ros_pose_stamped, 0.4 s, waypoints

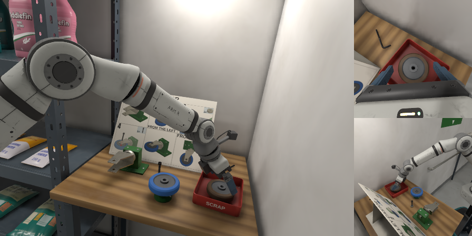R 747 -292 63, 45 -27 -85, -52 -86 0, 109. Base. Camera 148 -485 469, 79 53 -32, 58 -81 10
pose: {position: {x: 0.7474, y: -0.2920, z: 0.0626}, orientation: {x: 0.926, y: -0.258, z: 0.265, w: 0.074}}
gripper: {position: 0.1086}
base: {forward: 0.0000, left: 0.0000, turn_left: 0.000}

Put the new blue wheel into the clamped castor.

pose: {position: {x: 0.7002, y: -0.2466, z: 0.0982}, orientation: {x: 0.927, y: -0.258, z: 0.264, w: 0.073}}
gripper: {position: 0.1100}
base: {forward: -0.0004, left: 0.0000, turn_left: 0.000}
